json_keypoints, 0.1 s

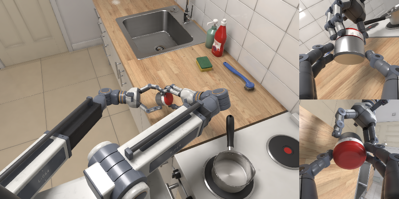R 368 -463 1028, 70 51 -50, 44 24 86, 54, tips 0 -36 145, 12 34 146, -12 35 146. L 396 -434 1013, -46 -89 3, -74 36 -56, 60, tips 0 40 145, 12 -36 147, -12 -37 147. Camera -208 -185 1755, 62 -21 -75, -36 -93 -4
{"right": {"points": [283.7, -523.7, 1087.7, 351.8, -471.9, 995.8, 384.3, -454.2, 1059.4], "thumb": [0.0, -36.1, 145.2], "index": [11.5, 34.1, 146.1], "middle": [-11.5, 35.2, 146.1]}, "left": {"points": [450.9, -327.1, 1009.0, 366.6, -419.5, 990.6, 425.8, -448.1, 1035.3], "thumb": [0.0, 39.8, 145.2], "index": [11.5, -36.3, 146.7], "middle": [-11.5, -37.4, 146.9]}}

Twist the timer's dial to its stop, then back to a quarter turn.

{"right": {"points": [288.5, -524.1, 1089.9, 359.8, -471.4, 1003.8, 385.8, -456.7, 1054.4], "thumb": [0.0, -13.3, 139.3], "index": [11.5, 16.6, 142.2], "middle": [-11.5, 17.6, 142.4]}, "left": {"points": [454.7, -320.3, 1008.7, 363.9, -409.5, 985.3, 436.1, -444.5, 1039.8], "thumb": [0.0, 50.8, 145.2], "index": [11.5, -48.3, 146.7], "middle": [-11.5, -49.4, 146.9]}}
